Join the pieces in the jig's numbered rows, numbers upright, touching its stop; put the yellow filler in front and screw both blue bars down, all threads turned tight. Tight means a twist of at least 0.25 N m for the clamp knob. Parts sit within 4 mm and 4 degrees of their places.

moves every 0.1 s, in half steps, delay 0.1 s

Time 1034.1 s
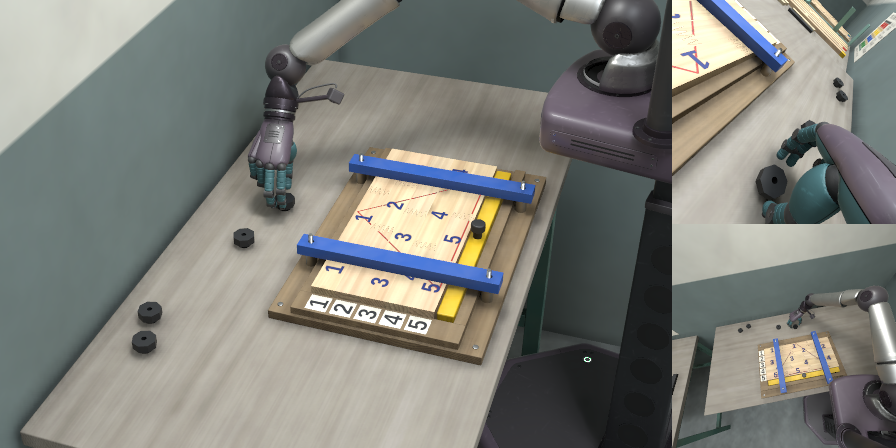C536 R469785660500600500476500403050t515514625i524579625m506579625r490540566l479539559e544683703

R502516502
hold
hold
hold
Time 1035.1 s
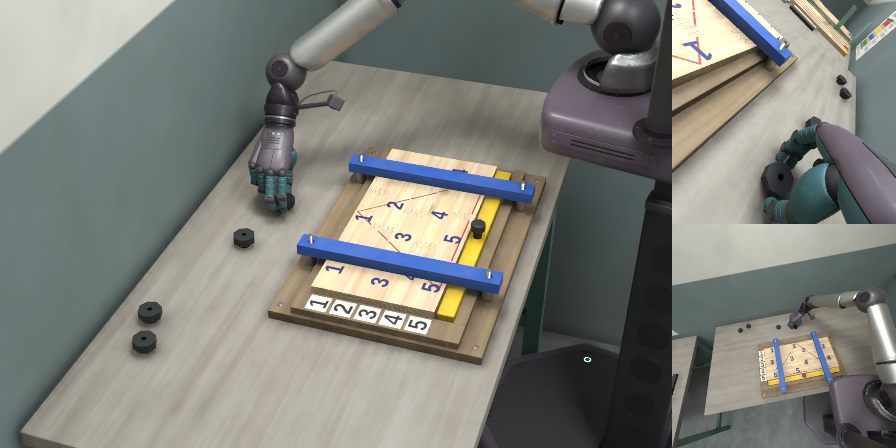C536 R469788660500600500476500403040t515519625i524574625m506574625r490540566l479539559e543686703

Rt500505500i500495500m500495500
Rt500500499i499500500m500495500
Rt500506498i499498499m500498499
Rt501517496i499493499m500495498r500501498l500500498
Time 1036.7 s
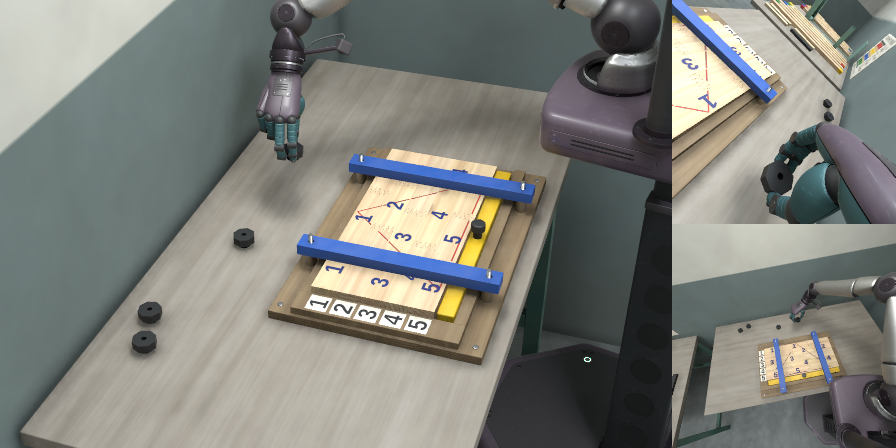C536 R476759663500600500484500401029t515525624i524570625m505567625r490541557l478541552e553665706

R627490551498458500500
R622498548498460498500
R607502542500466498500r500502499
R582514532500474498500
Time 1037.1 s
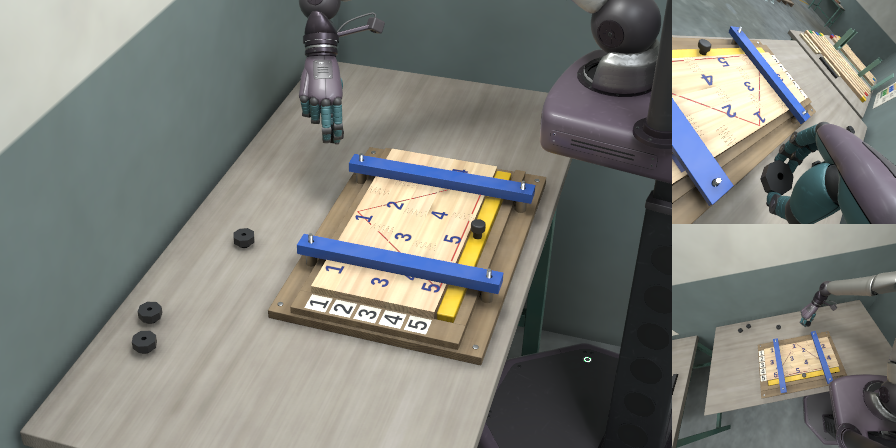C536 R495757671499600500505500400029t515525624i524570625m505567625r490542556l478542551e563658713

R552532519
R527544510500492500500
R512548504
R506538501500498500500
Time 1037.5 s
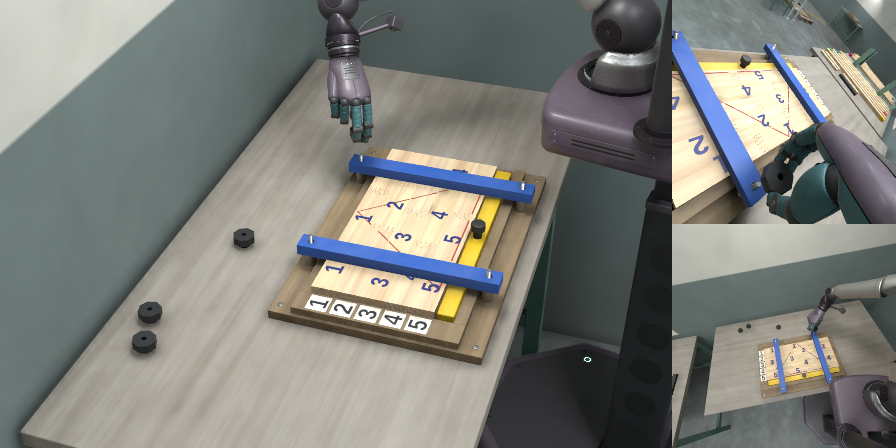C536 R505762675500600500517500401029t515525624i524570625m505567625r490543556l478542551e566659717

R504522501
hold
R502502500
hold
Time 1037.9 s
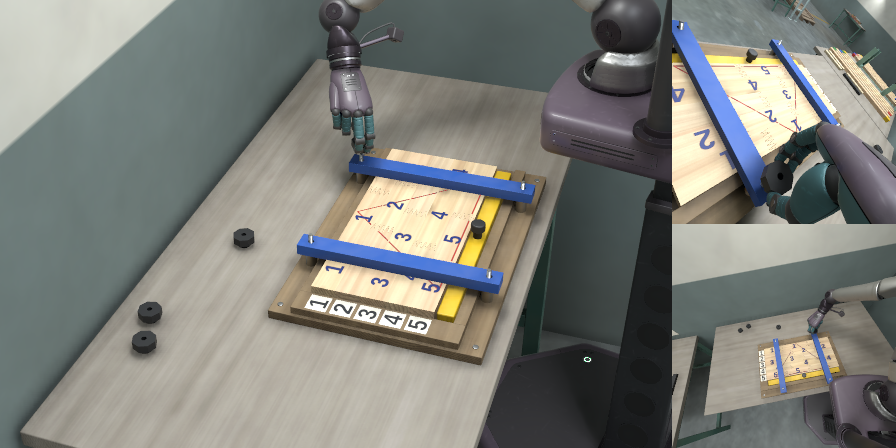C536 R506766675500600500518500402029t515525624i524570625m505567625r490543556l478542551e565660718

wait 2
R500500498
R500504498
R500506498
R502508498
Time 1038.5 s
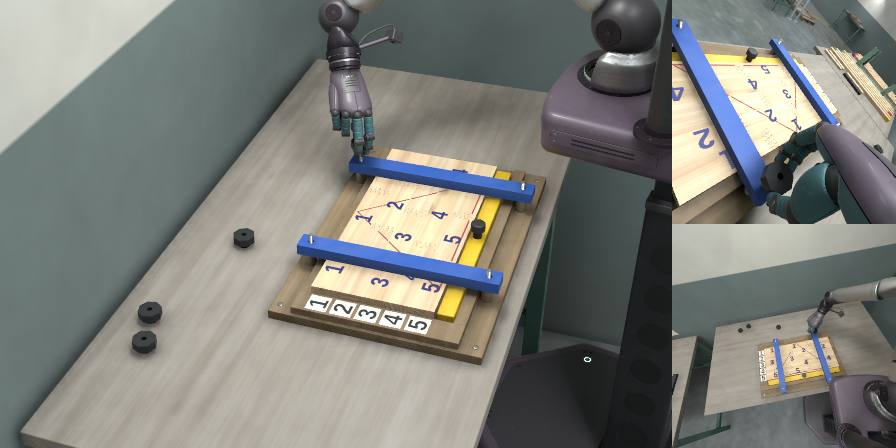C536 R505766675500600500517500402029t515525624i524570625m505567625r490543556l478542551e565661718

R502508500
R502508500
R502510500
R502510500
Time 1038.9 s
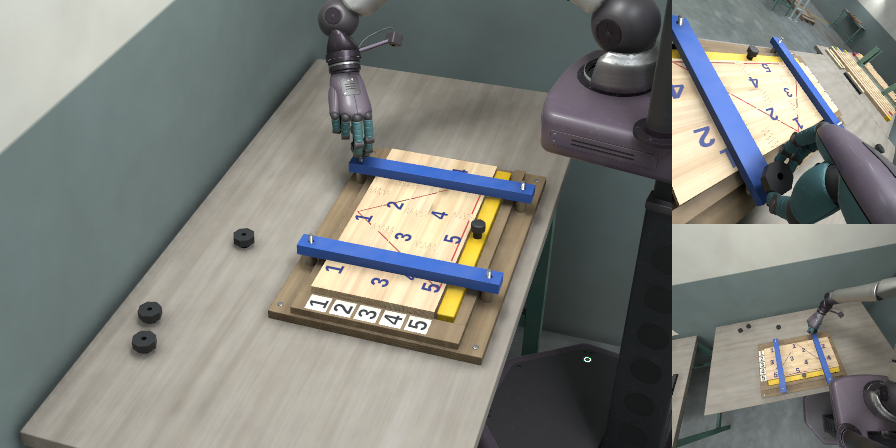C536 R505768675500600500517500402029t515525624i524570625m505567625r490543556l478542551e564662718

hold
hold
hold
hold
R502502500500522500500
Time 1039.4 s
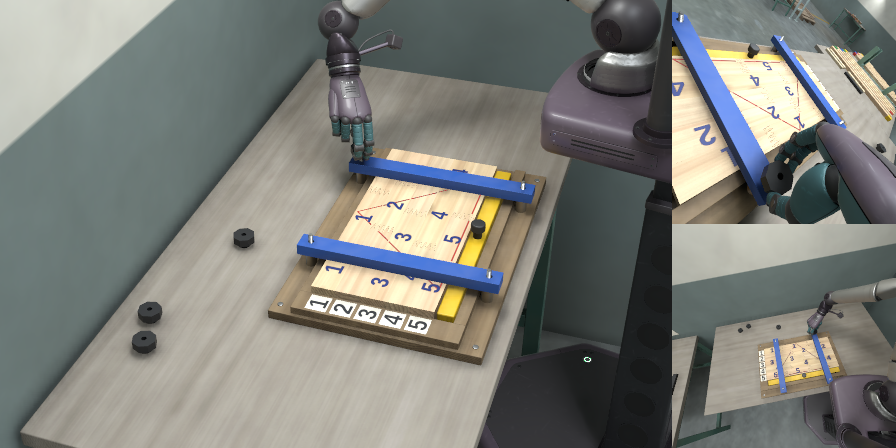C536 R505769675500600500518500402029t515525624i524570625m505567625r490543556l478542551e564663718

R502504500500548500500t504524493i497484496m501490497
R502504500500588500500
R502502500500620500500
R502500500500644502500
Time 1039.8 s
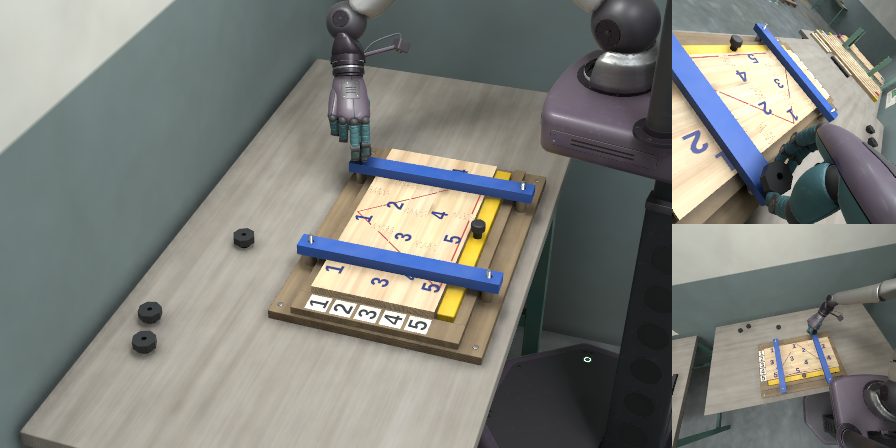C536 R505770675500600500496500400029t516524624i523570625m506566625r490543556l478542551e567660719

R502500500500654502500t503526492i498486496m500493497
R502500500500658502500
R502500500500658500500e501452454
R502500500500658500500
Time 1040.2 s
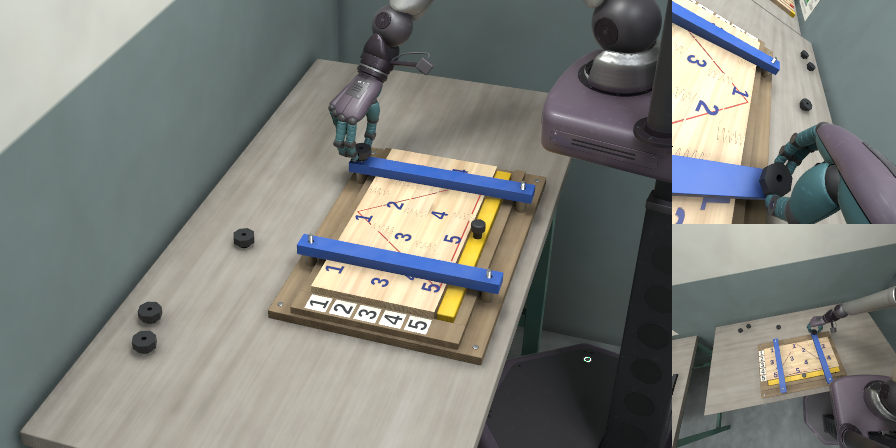C536 R505770675500600500425500434029t515522625i523568625m506565624r490543556l478542551e575651718

R502500500500654500500
R504500501502634500500
R502498498502608500500
R502500498502570500500t507528492i499489497m500495498
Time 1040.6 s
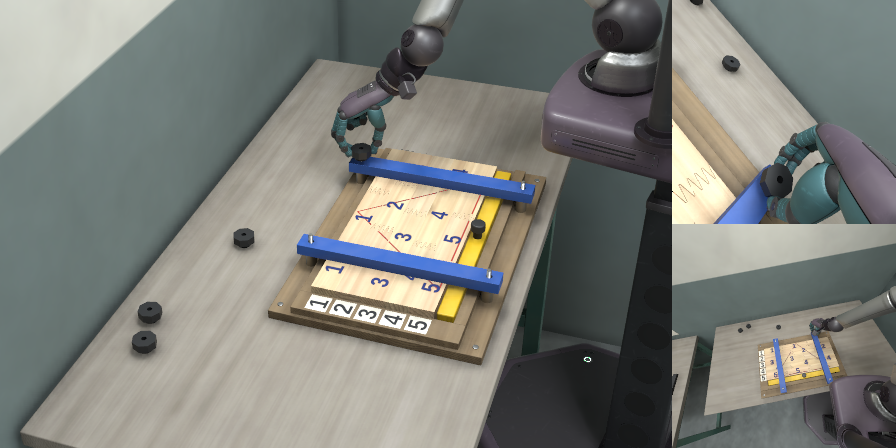C536 R506770675500600499401500513029t512522624i523567625m506565624r490543556l478542551e571646709

hold
Rt508529491m500494498
hold
hold
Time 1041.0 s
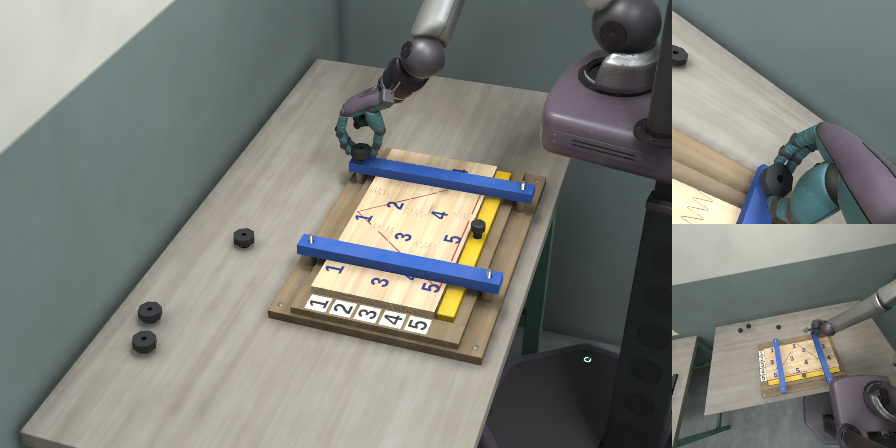C536 R506770676500600500409500542029t513523624i524568625m506566624r490543556l478542551e566646703

R492502497t506521495i498491498m500495499
R485506495500498500500t502507499i499497499m500498499
R468506487500488500500t500499500i500501500m500501500
R451506476500478500500t500498500i501504500m500504500
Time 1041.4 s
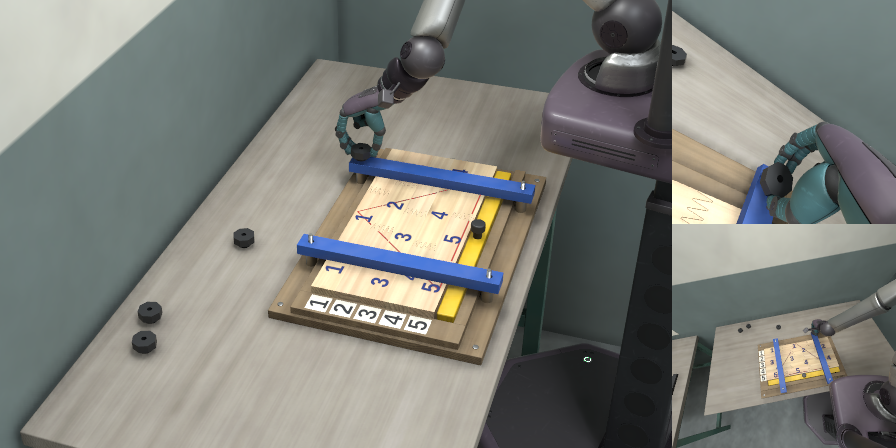C536 R506770676500600500409500542030t513521625i523567625m506565624r490543556l478542551e566646703

R434504479500470502500t502499499i501507500m500506500
R426500494500466502500t505502500i500508501m500509501r500498504l500498504
R432500517500464502500t505509500m500508501l500499503e495516515
R450500536500462502500t501514500i500503500r500498507l501498505
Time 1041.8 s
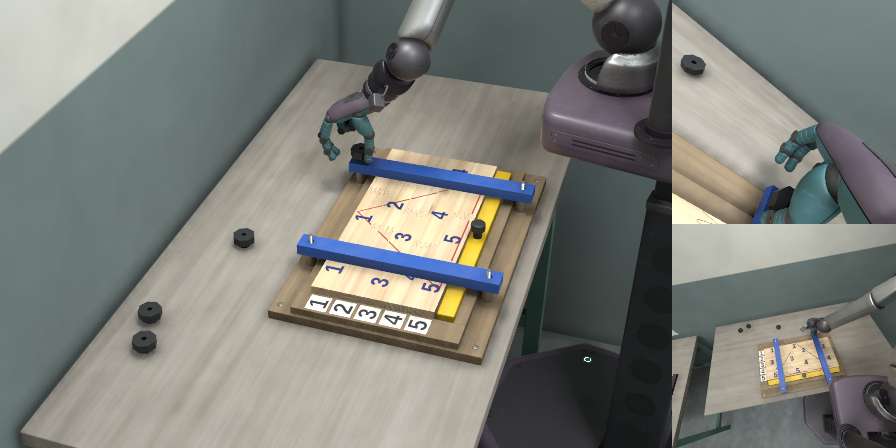C536 R498771672501600500405501530053t516505624i524574625m506572624r490543557l478541552e563648702

R482500550500462502500t496513499r500500504l501500503
R514498549500462502500t494508499r500500504l500500503
R544498529500462502500t493502499l500500502
R560498504500462502500t496498500r500500502
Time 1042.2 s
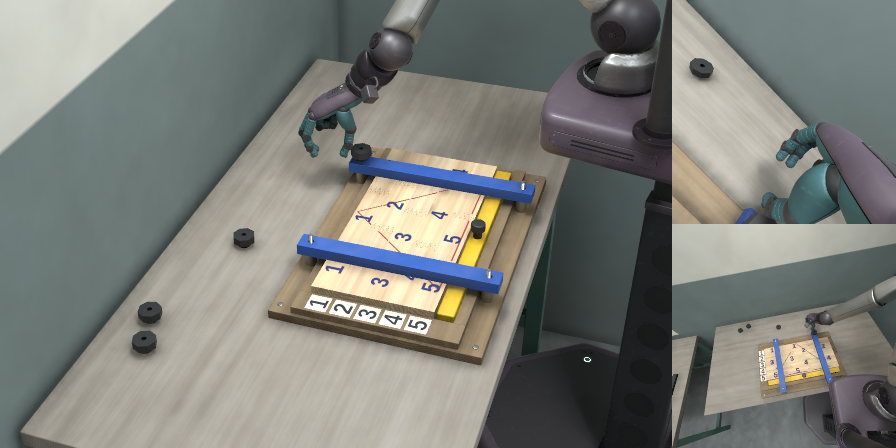C536 R493771679500600500400500508040t516522624i524577625m507577625r490541564l478540557e567649708

R561498475500464500500t499495501r500500502l501500501
R552500454500464500500t502491501l501500501
R530500438500464500500t504491501r500499501
R505502430498464500500t507493501l500499501
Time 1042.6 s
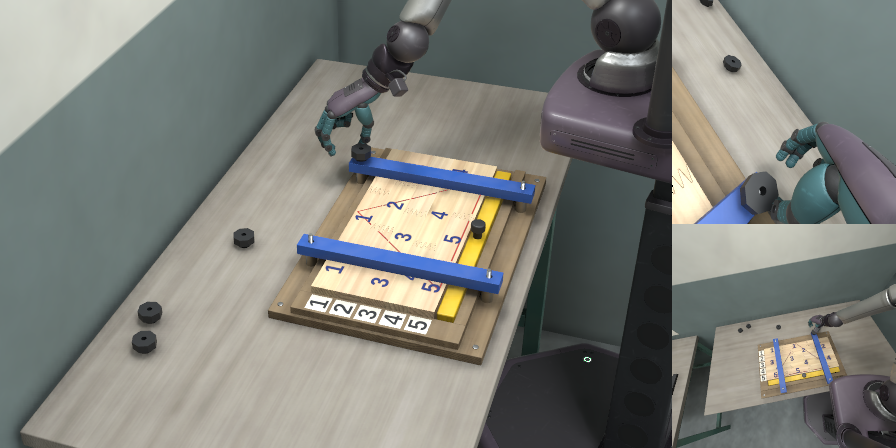C536 R501771678500600501400500491042t509520624i524577625m507577625r490541566l479540559e572648713

R476500435498464500500t510499501
R453500450498464500500t511506501
R441498476500464502500t508512500
R443498501500464502500t501515500
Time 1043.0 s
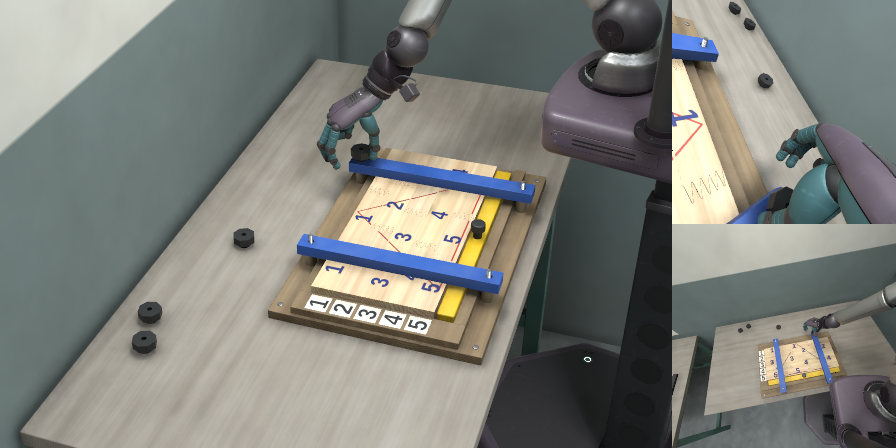C536 R500771668501600500404501472058t518504624i524577625m507577625r490540566l478539560e568649709

R461498528500464502500t497513499
R484498546500464500500t495508500
R518500550500464500500t493503500
R548500542500464500500t492499500
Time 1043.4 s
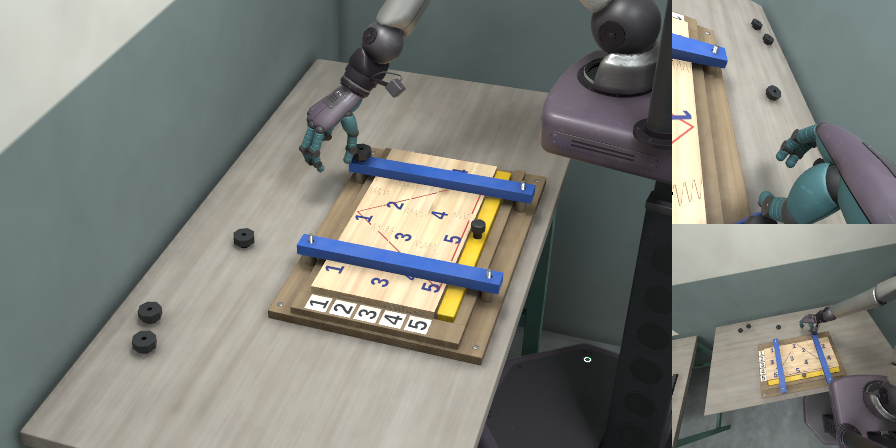C536 R492771670500600500411500454039t523522624i524577625m507577625r490540566l478539560e565650707

R566500517500462502500t492494500
R570502493500462502500t496490501e531502533
R558500465500464500500t500489501e512500512
R540500444498464500500t505491501e491500492
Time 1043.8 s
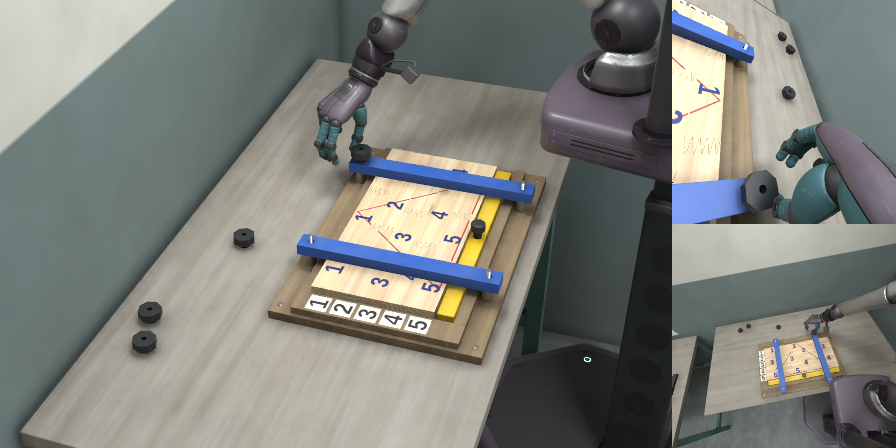C536 R500771675500600501422500437039t508522623i524577625m507577625r490540566l478539560e571651714

R513500431498464500500t508496501e473504477
R489500431498464500500t510503501e459510467
R467500444498464500500t510511501
R451500464500464500500t504517500
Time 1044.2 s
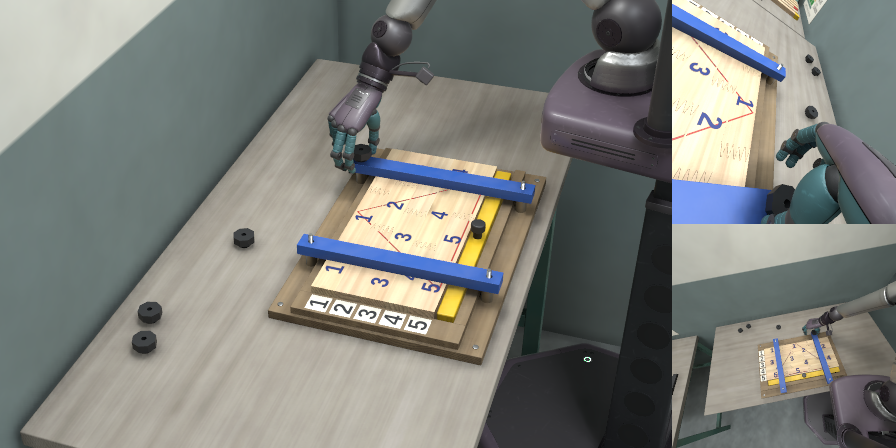C536 R505772667500600500436500423061t515501624i524577625m507577625r490540566l478539560e569650712

R448500498500464500500t497519500
R459500530500462502500t494513500
R487500553500462500500t492506500
R518500562500462502500t491500500
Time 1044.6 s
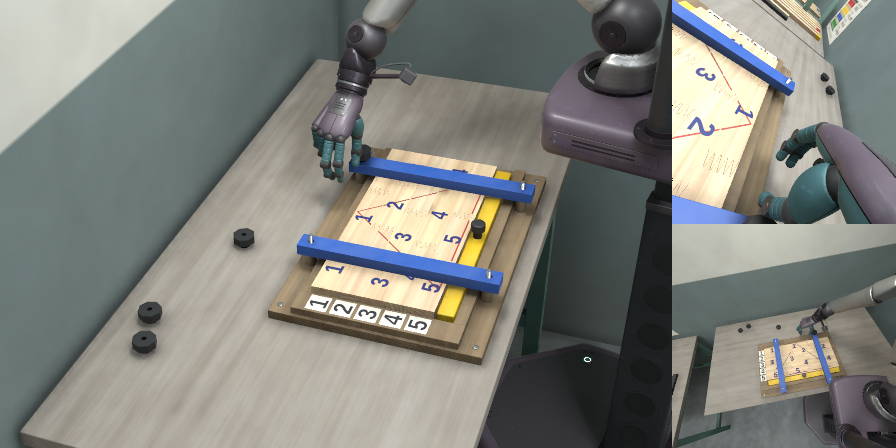C536 R497772663500600500452500412039t522522624i524577625m507577625r490540566l478539560e562654708

R547500550500464500500t492495500
R564500533500464500500t495491500
R566500503500464500500t500490501
R565500476498464500500t505491501
